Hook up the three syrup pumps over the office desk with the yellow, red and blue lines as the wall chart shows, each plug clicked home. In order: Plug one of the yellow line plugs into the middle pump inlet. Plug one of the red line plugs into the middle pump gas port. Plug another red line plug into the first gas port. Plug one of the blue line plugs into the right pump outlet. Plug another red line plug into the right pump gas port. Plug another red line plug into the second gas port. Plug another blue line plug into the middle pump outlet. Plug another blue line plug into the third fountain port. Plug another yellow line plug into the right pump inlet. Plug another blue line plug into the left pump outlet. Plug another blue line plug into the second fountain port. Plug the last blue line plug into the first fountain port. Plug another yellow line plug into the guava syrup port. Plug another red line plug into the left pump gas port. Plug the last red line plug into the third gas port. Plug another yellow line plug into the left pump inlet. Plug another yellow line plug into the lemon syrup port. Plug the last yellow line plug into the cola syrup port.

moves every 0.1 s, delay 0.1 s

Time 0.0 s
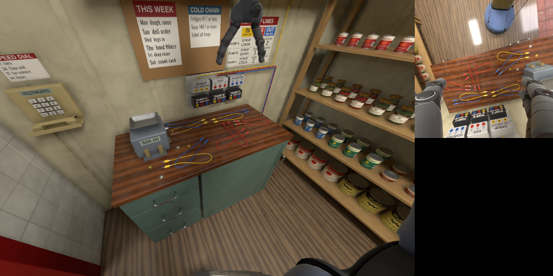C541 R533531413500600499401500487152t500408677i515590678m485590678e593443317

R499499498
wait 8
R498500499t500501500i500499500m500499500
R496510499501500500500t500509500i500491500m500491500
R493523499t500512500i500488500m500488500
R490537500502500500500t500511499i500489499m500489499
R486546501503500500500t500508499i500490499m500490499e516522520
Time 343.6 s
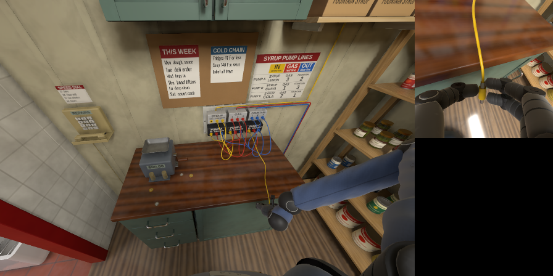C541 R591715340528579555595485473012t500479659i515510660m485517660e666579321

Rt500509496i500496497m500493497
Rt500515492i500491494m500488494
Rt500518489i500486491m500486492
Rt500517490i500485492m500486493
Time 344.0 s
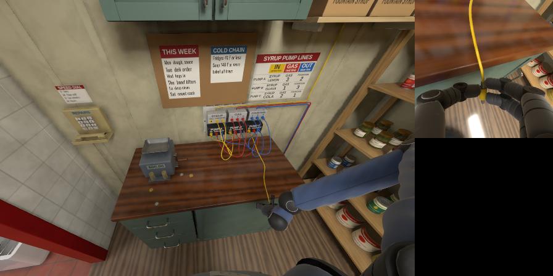C541 R591715340528579555595485473006t500483657i515510659m485514659e666579321

Rm500485493
Rt500517490
Rt500518489i500485491m500484492
Ri500484491
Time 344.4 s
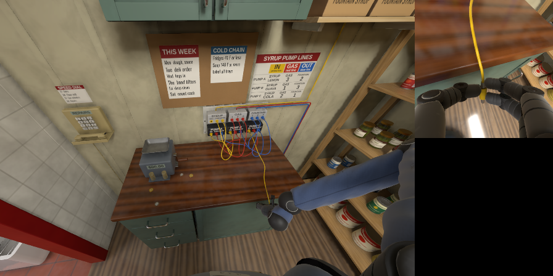C541 R591715340528579555595485473005t500484658i515510660m485514660e666579321

Re495497509
Re492498513
Re491500514
Re492502512
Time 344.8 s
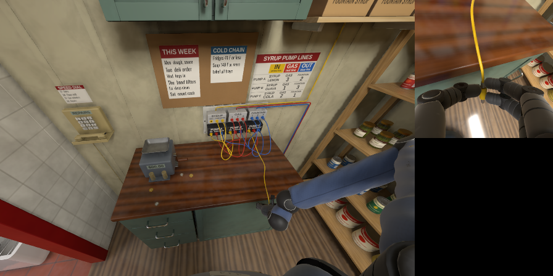C541 R590715340528579555595485473005t500484658i515509660m485514660e664579323

Re491503511
Re490504513
Re490503513
Re489503514
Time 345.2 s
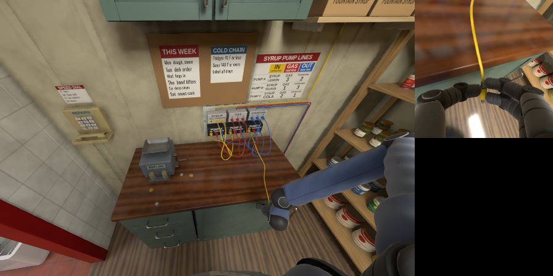C541 R590715340527579555595486473005t500484658i515509660m485514660e660580328

Re486502517
Re483501520
Re481500521
R498499498e479499523
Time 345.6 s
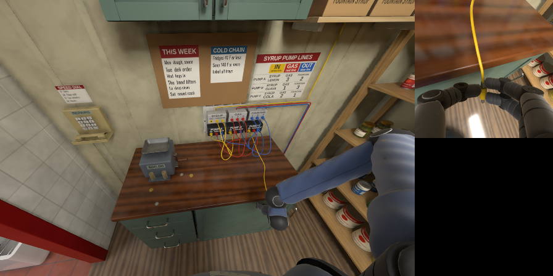C541 R590715340527579555595486473005t500484658i515509660m485514660e654581334

R497497498e484500518
R497495499e495503506
R498493499e504506497
R498492499e506507495
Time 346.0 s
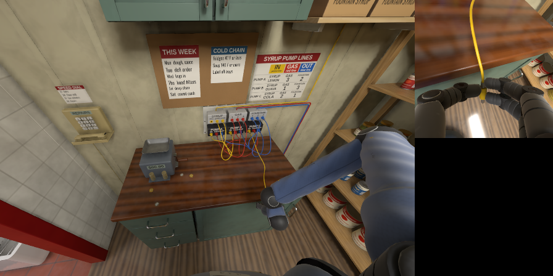C541 R591714340528579554595485473005t500484658i515509660m485514660e650583338

R497492499e507508493
R496492500e508510491
R495492499e505509494
R489495496500500501500e482498518
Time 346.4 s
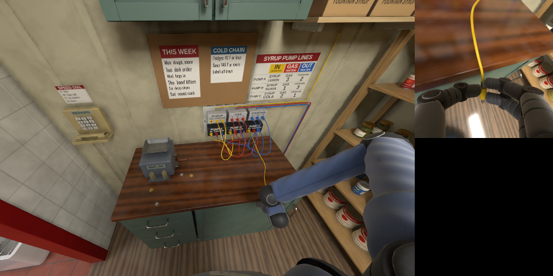C541 R590711341528579554595485473005t500484658i515509660m485514660e652587335

R488496495e456482547
R496491500500500499500e441469557
R501479507500504498500e452458548
R499468511498510500500e472451529
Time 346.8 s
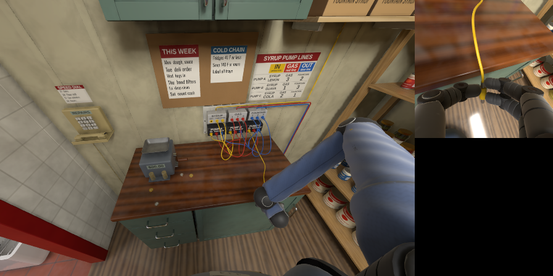C541 R589708341527580554595487473005t500484658i515509660m485514660e637580350

R494460515496517502500e490446514
R490456522495523504500e504442503
R487453530495526506500e515440492
R483452537495529508500e520444485
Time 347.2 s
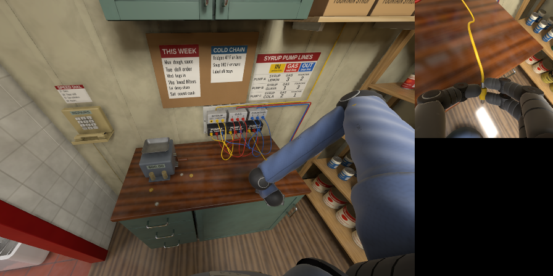C541 R587692350535584542586489449005t500484658i515509660m485513660e629558358

R481452542495530509500e519449483
R478453544496531510500
R476454545498531510500
R473455544499531511500
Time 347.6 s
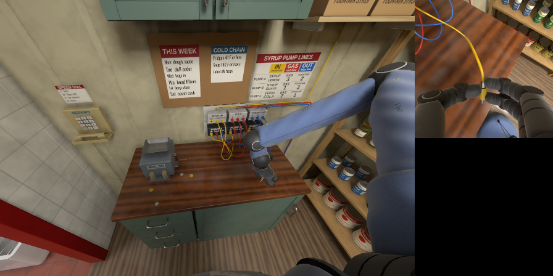C541 R579673367537590520556495417005t500484658i515509660m485513660e634536353

R472456542501531511500e499477495
R470457541502531510500e494478499
R469457541503530510500e493481500
R468460539504529509500e488476502
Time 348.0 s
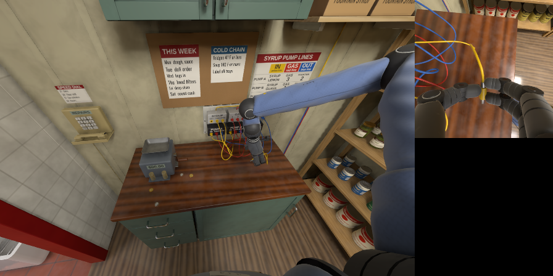C541 R565653388528596505507503400005t500484658i515509660m485513660e632523352

R468462537505529508500e477460503
R465463538507529508500e473463504
R461466538508529507500e477480507
R458472538508530507500e473491512
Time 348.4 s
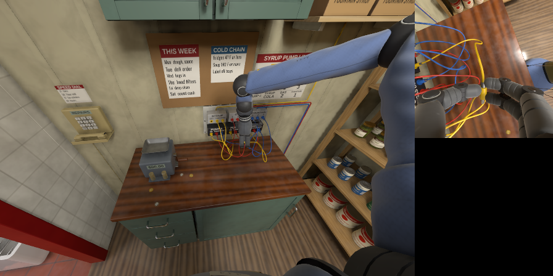C541 R550637405519598504463510408005t500484658i515509660m485513660e621509355

R455480539509530506500e463486514
R452488538510530504500e456491518
R448494535510529503500e453503522
R446503533511529502500e450512524
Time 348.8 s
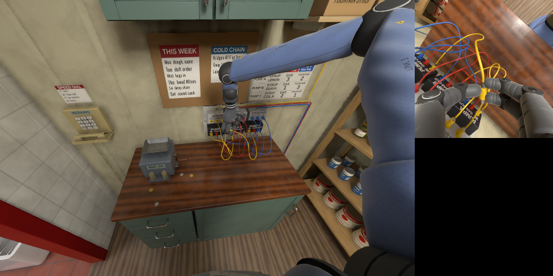C541 R530632422515598509425517436005t500484658i515509660m485513660e602505362

R447509532511530501500e444517525
R450514532511529500500e441522524
R458518531510526499500e441521520
R475519526507518498500e450511512
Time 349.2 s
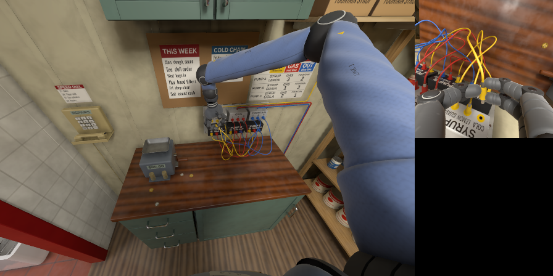C541 R510638436521597515406524476005t500484658i515509660m485513660e577511371

R490516522505511499500e466507507
R497510519504505500500
R500505515502501500500
R500502508
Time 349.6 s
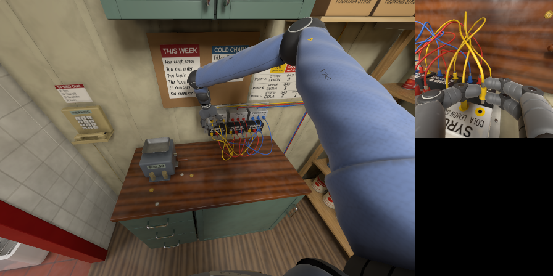C541 R507643445523596517404526487005t500484658i515509660m485513660e568513373

hold
R498499499
hold
hold
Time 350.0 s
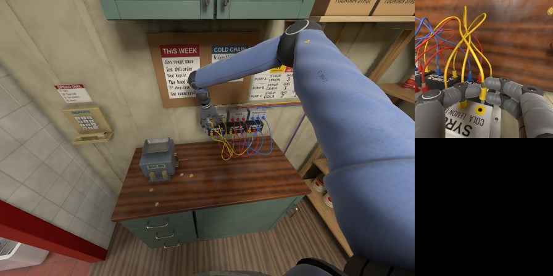C541 R507644446523596517404526487005t500484658i515509660m485513660e566514374

hold
R501499498
R502499497
R502499498
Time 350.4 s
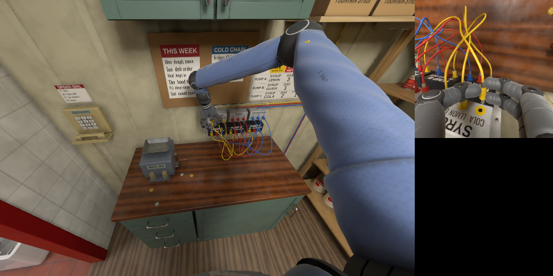C541 R507644446523596517404526487005t500484658i515509660m485513660e567514374

hold
hold
R498498498
hold
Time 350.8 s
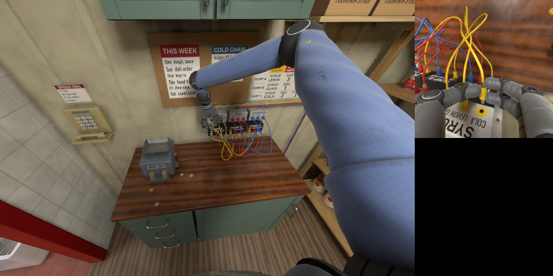C541 R508644446523596517404526487005t500484658i515509660m485513660e567514374

R499498500500501500500
R499498502
R498498504500502500500
R498498504
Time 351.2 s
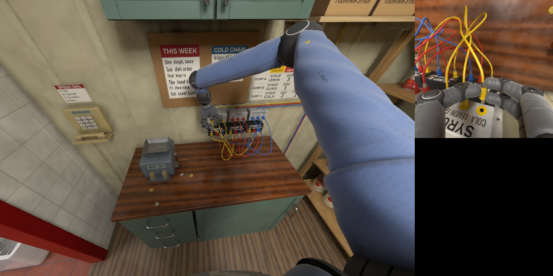C541 R507644448524596517404526489005t500484658i515509660m485513660e566515374

R498498504499502499500
R498498504499502499500
R498498504500502500500
R499499503500502500500
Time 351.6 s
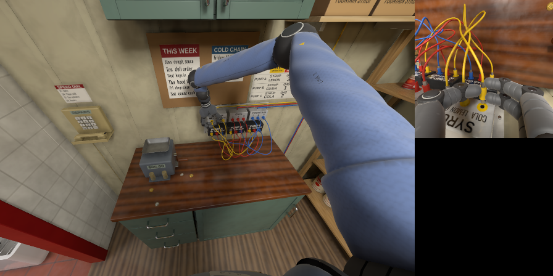C541 R507644450525596515404526491005t500484658i515509660m485513660e564516374

R499498503
R498498503
R498499504
R498499504
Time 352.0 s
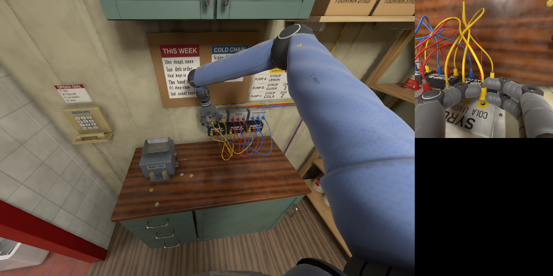C541 R507643452525596514404526492005t500484658i515509660m485513660e563516375

R498498503
R499498503
R499498504501500500500t500519488i500484491m500484491
R498498506
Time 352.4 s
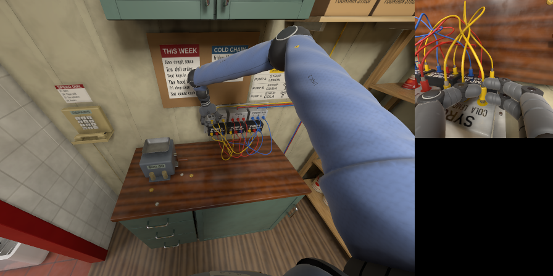C541 R507644453525596514404526492004t500484658i515509660m485513660e561517375

R498498506
R498497506
R498498507
R498498508
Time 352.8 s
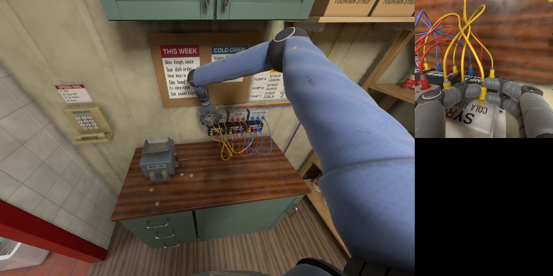C541 R506644456525596515404526492004t500484659i515508660m485513660e560519376

hold
R499498505
R499498504e495499500
Re494499500
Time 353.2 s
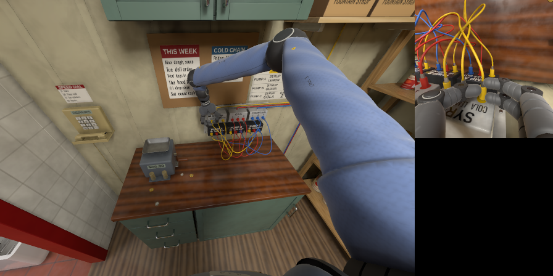C541 R506644456525596515404526492004t500484659i515508660m485513660e559518376

hold
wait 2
R498498505
R498498507
R498498508
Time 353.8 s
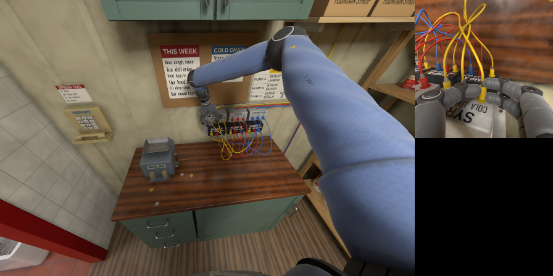C540 R506644456525596515404526491004t500484659i515508660m485513660e559518376

R498498510
R498498511
R499499500500500500500
R499499500500501500500
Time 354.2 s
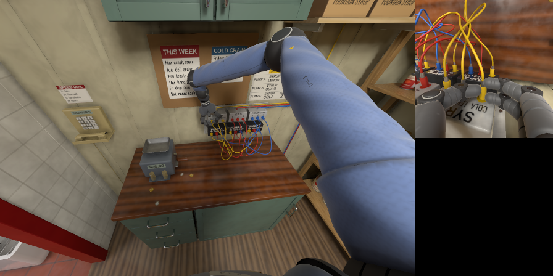C540 R506644457524596515404526490004t500484659i515508660m485513661e559518377

hold
hold
hold
hold
R499498501
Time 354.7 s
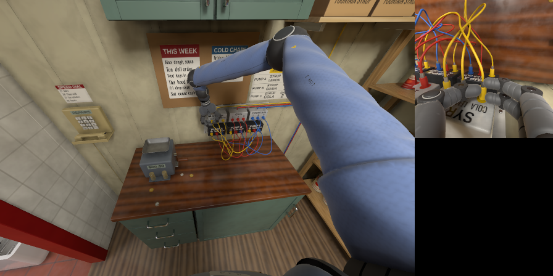C541 R506644456525596515404526491004t500484659i515508660m485513660e559517376

R499497502499502500500
R499497502498502500500
R499497503497501499500
R499496503497501499500
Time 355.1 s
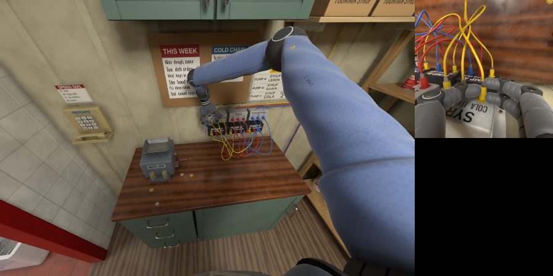C541 R506644456525596512404526491004t500484659i515508660m485513660e559518376

R499497504499500500500
R500498503501498500500
R501498503503497500500
R500499504504498501500
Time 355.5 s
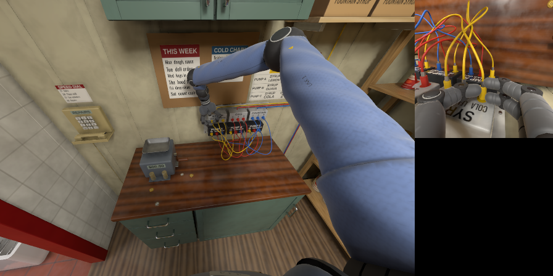C541 R507644456525596513404526487004t500484659i515508661m485513660e559518376

R500499504505500501500
R499499504505502501500
R498499504504503501500
R497499505503505501500
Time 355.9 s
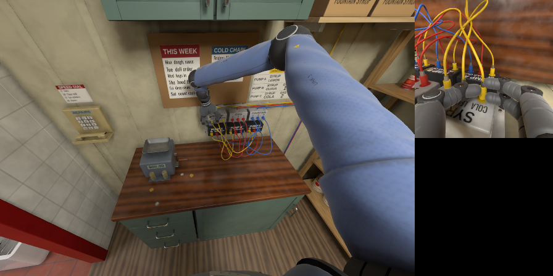C541 R507644456524595518404526489004t500484659i515508660m485513661e561517376

R497499505502506500500
R497499505500505500500
R497498505498505500500
R497498505497505500500
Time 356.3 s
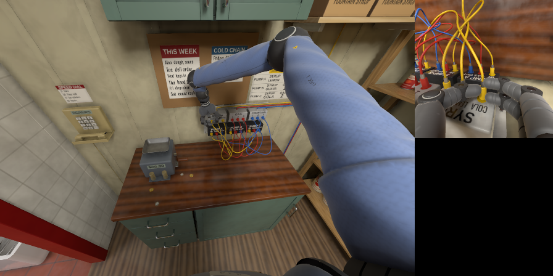C540 R506644456525595517404526494004t500484659i515508660m485513661e559518377

R498497505497503500500
R499497504497501500500
R499498504499500500500
R499498504501499500500
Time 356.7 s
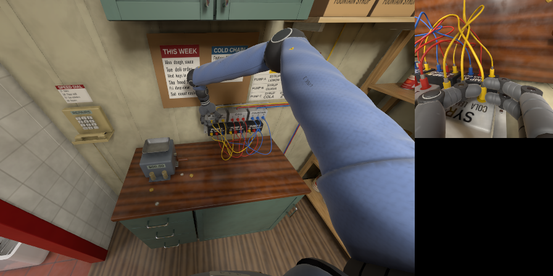C541 R506644456525596513404526493004t500484659i515508661m485513661e558519376

hold
R499498504501501500500
hold
hold
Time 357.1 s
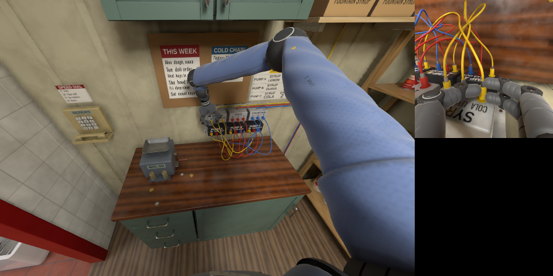C541 R506644456525596515404526491004t500484659i515508660m485513661e559518376

R499499499500500500500
hold
hold
hold
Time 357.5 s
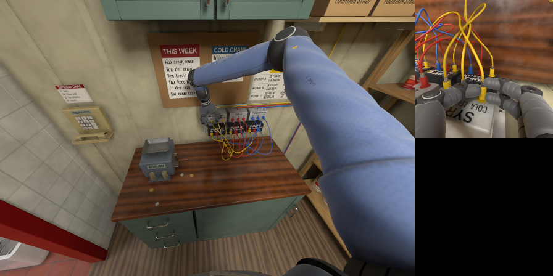C541 R506644455524596515404526491004t500484659i515508660m485513661e560518375

R499498498500500500500
hold
hold
hold
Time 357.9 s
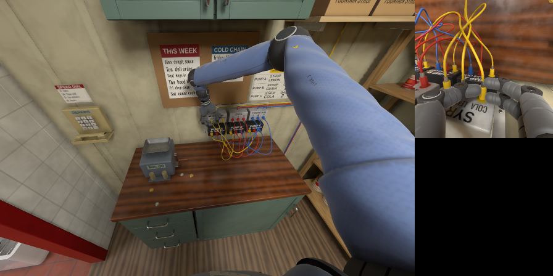C541 R506644455524596515404526490004t500484659i515508661m485513661e561517375

Rt500520487i500484490m500483490
Rt500516490i500488492m500487492
Rt500506496i500500497m500497497
Rt500497499i500510499m500505499
Rt500494500i500512500m500507499
Rt500493501i500512501m500508500
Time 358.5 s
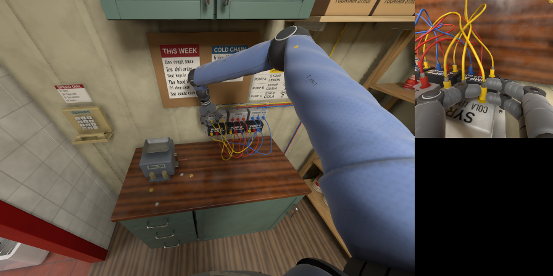C541 R506644455524596515404526490011t500482658i515516659m485516659e561517375

Ri500505501m500507501
Rt500499500i500501500
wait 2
Rt500501500
R499498500500501500500
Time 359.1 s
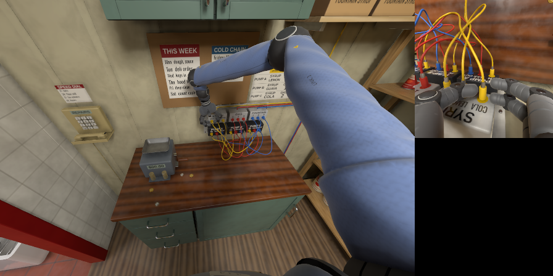C541 R506644455524596515404526490020t500478659i515521660m485521660e561517375

R500498501501503500500
R500499500501503500500
R500499497
Rm500499500
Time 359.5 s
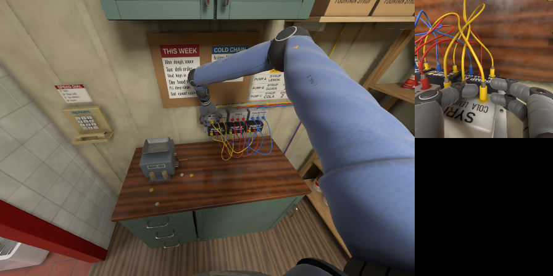C541 R507644455524596515404526493020t500478659i515521660m485522660e561518375

hold
R499498498
Rm500499500
Rm500498500
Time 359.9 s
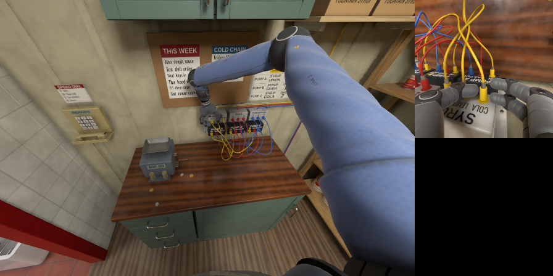C541 R507644454524596515404526493020t500478659i515521660m485522660e561518375

hold
hold
R498499499m500499500
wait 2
R499498498
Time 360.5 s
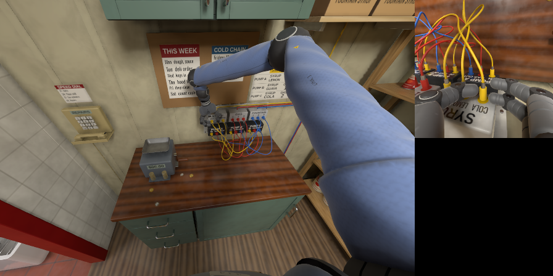C541 R507644454524596515404526494019t500478659i515521660m485520660e561518375

hold
Rt500505500i500495500m500495500
hold
Ri500495500m500495500
Rt500499500i500495500m500495500
Ri500495500m500495500
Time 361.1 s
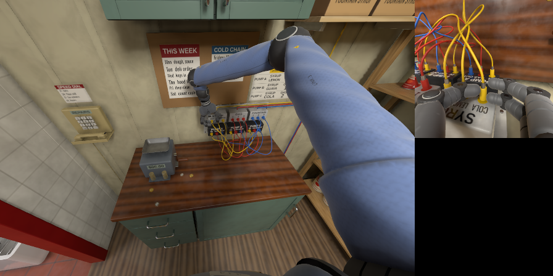C541 R507643454524596515404526494010t500482659i515516660m485515660e561518375

Ri500495500m500500499
Ri500495500
Ri500495500
Rt500505497i500498498m500495498
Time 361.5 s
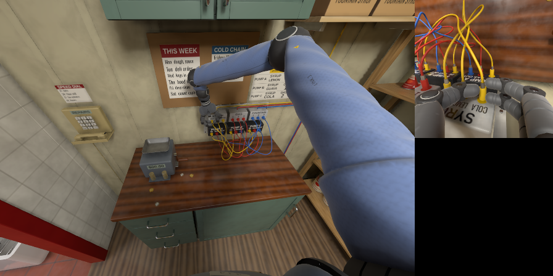C541 R507643454524596515404526494009t500481659i515510660m485514660e561518375

Rt500506497i500498497
Rt500504498i500499498m500495499
Rt500504498i500498499m500494498
Rt500505498
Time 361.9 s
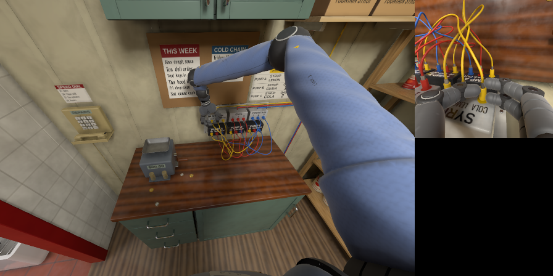C541 R507643454524596515404526493006t500482658i515509659m485514660e561518375

Ri500497499m500493497
Rt500506498
R499499501t500506497i500496498m500492496
R499499502t500507497m500491496
R499499503i500495498
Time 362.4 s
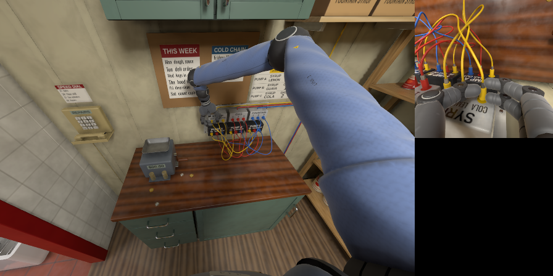C541 R506643455524596515404526493006t500483658i515509660m485514660e561518375

R499499505t500508496
R499499506
R499498506i500494497m500490495
R499498507t500509495i500494496m500491496
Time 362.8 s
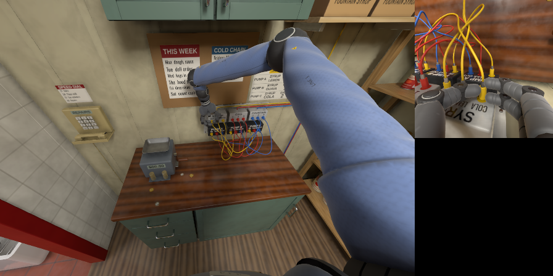C541 R506643456524596515404526493006t500483659i515509660m485513660e560519376

R499498508
R499498510t500510494i500493495m500490495
R499499500500500500500
R499499499500501500500
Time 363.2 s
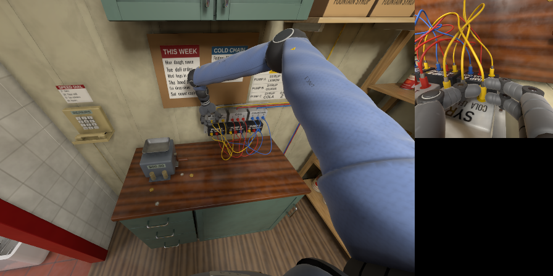C540 R506643457524596516404526491006t500483659i515509660m485513660e560519377

Rt500512493i500492495m500489494
hold
hold
Rt500513493i500491495m500488495
R499498498500500500500
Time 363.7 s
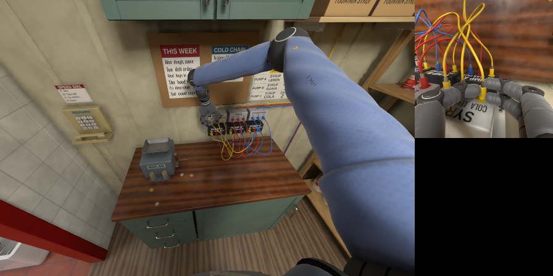C541 R506644455524596515404526492005t500483659i515509660m485513660e561518376

Rt500514492i500490494m500487494
hold
Rt500515491i500489494m500487493
R499498498500500500500
Rt500516490i500488493m500486492
